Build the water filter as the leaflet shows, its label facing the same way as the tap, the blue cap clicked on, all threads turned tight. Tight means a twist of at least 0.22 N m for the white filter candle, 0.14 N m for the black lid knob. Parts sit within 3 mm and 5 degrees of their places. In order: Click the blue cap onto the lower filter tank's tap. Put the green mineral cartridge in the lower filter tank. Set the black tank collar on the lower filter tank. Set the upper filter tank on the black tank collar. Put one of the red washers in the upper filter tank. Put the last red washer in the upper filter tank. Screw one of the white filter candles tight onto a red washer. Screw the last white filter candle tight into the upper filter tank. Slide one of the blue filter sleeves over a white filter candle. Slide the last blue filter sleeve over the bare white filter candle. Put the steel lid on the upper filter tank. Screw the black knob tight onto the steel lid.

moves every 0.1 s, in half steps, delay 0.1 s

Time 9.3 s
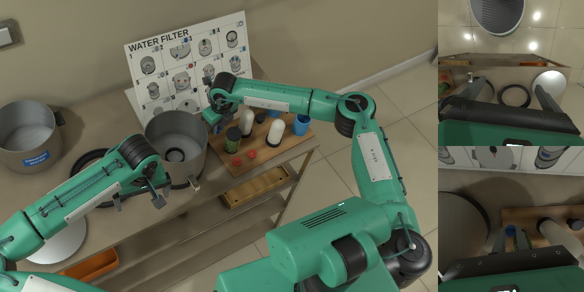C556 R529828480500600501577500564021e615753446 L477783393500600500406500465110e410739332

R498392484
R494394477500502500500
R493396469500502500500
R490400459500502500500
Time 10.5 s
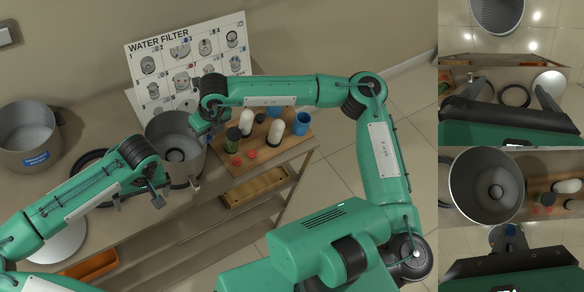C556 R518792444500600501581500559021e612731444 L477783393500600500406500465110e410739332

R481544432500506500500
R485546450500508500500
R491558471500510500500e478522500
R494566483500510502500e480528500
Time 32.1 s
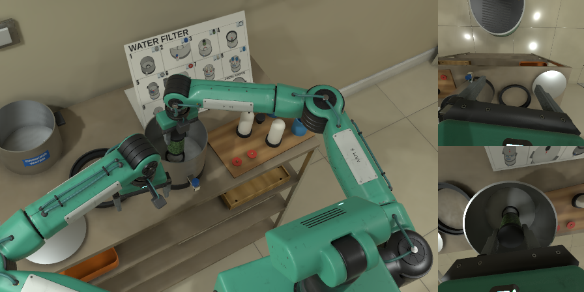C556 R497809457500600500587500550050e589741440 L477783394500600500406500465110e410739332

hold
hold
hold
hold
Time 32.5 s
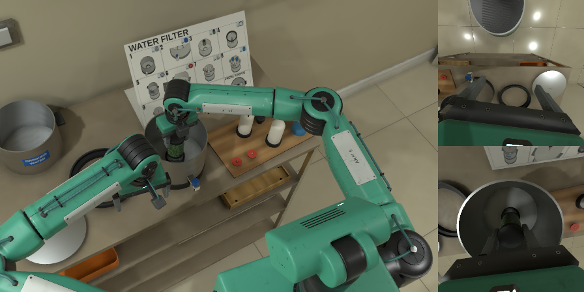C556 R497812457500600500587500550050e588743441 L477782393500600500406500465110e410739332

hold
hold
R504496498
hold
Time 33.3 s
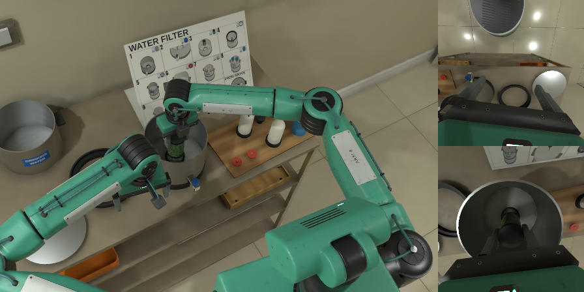C556 R497812457500600500587500550050e589743441 L477783393500600500406500465110e410739332

R500528500
R502522500502500502500
R504520500
R504520498
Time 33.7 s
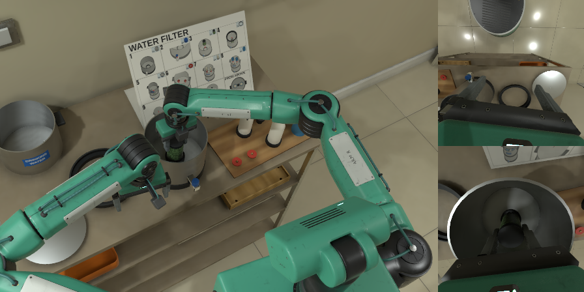C556 R497818457500600500587500550050e588746441 L477783393500600500406500465110e410739332

R502514498
hold
hold
R504500498500500500515 L487512509500498500460
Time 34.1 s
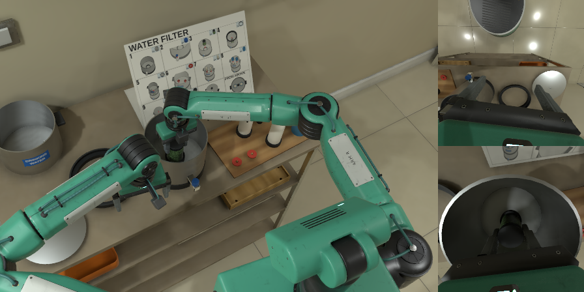C556 R497820457500600500587500550050e588748441 L477783393500600500406500465110e410739332

R504496498 L470528521500496500460
R502474500 L450546533500492500460
R500448500e500472498 L438558540500492500460
R502424498e498456498 L431564543502494500476
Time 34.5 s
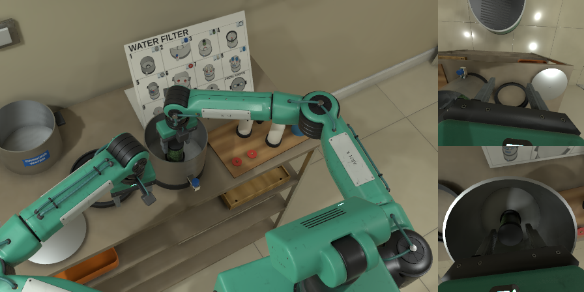C556 R497819457500600500587500550065e588747441 L471788398501600499407500462069e409742330

R504412496500502500500 L429564545502494502500
R506418497498508500500 L431564545502494502500
R514438497498516500482 L431564545
R540452500498526500500 L429564547502496500500
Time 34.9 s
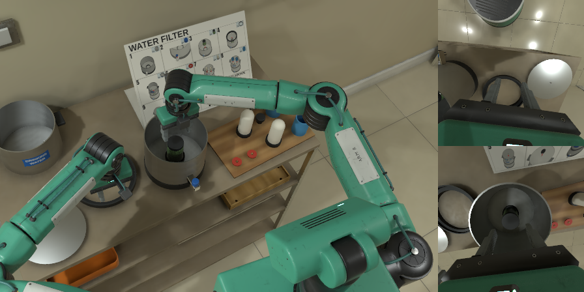C556 R497801457500600500588500547065e589738440 L454804408500600500409500458045e408748328

R568464499496534498500 L431564547502494500500e505520515
R594478502494534499500 L433564547500494502500e507516525
R608494501494532499500 L433562547502494502500
R614510502496532500500 L431562547502494502500
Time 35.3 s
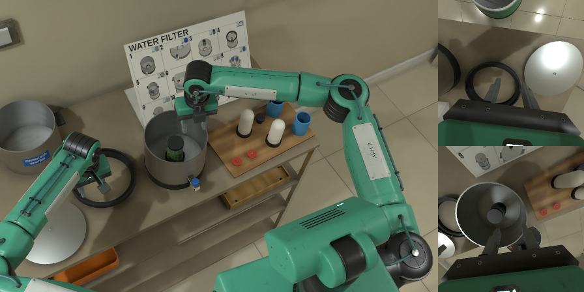C556 R512795458500600497597501525047e602733443 L438819418500600499411500454045e409753330

R610522501496532500500 L431558543502494502500
R599544500496532500500e588516505 L446548535
R587566499494534499500 L463534526502496500500
R568584499494534499500 L480516514
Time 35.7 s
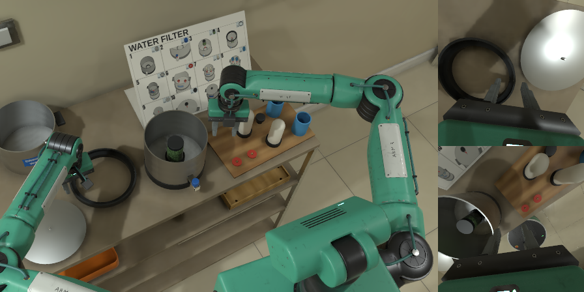C556 R532800458499600495600501504047e624734445 L426830425500600500413500451045e411758335

R553598497496532500500
R538602498496532500500
R530600497496532502500
R524582498498526502500e512540499
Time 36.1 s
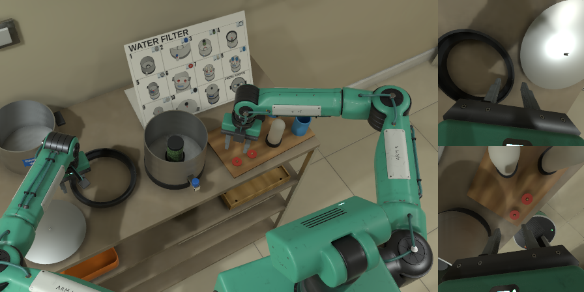C556 R544823458498600491597500477047e634744446 L423832427500600500413500450045e411759337

R516558498498518500500e500522500
R508528499500510500500e500512500
hold
R502498498
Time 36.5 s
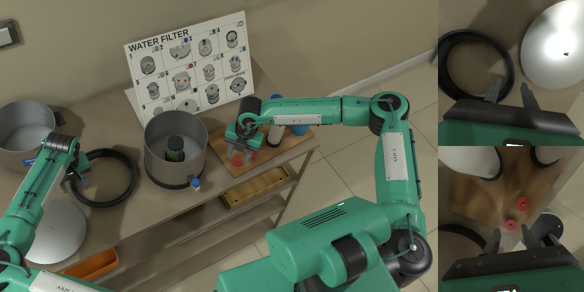C556 R547834458496599490594500465047e636750446 L423832427500600500413500450045e411759337

hold
hold
hold
L504496498
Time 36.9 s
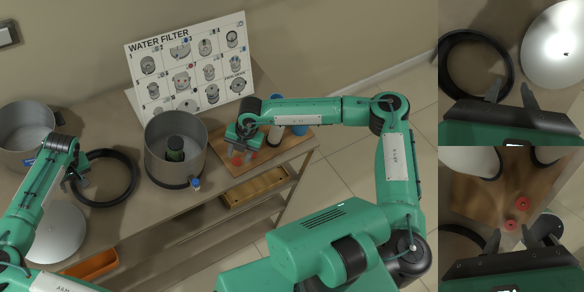C556 R547833458496599490594500466047e637750446 L423832427500600500413500450045e411759337

hold
hold
hold
L498512504
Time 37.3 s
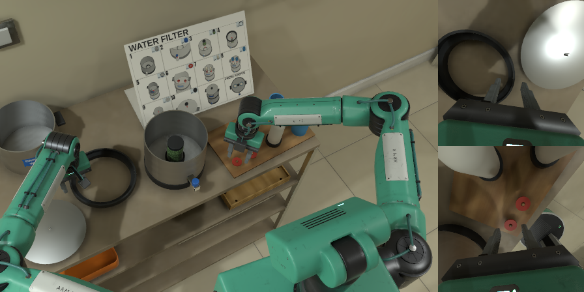C556 R547833458496599490594500466047e637750446 L424832427500600500413500450045e411759337

L495530508
L497544506
L498546502e509514515
L500534498
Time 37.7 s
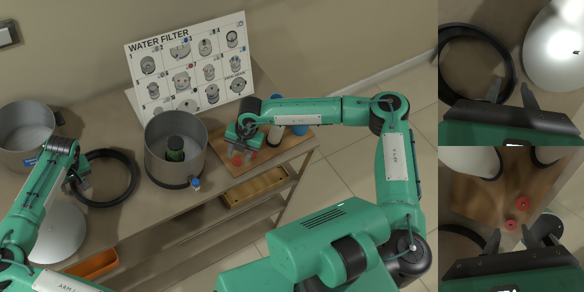C556 R547833458496599490594500466047e637750446 L423837429500600500413500450045e412762338

L502518498
hold
hold
L502498498500500500460
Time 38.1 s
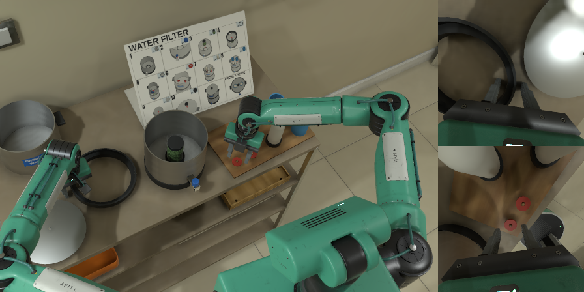C556 R547833458496599490594500466047e636749446 L422843429500600500413500450045e413763339

L502498498500500500460
L502498498500500500465
hold
hold
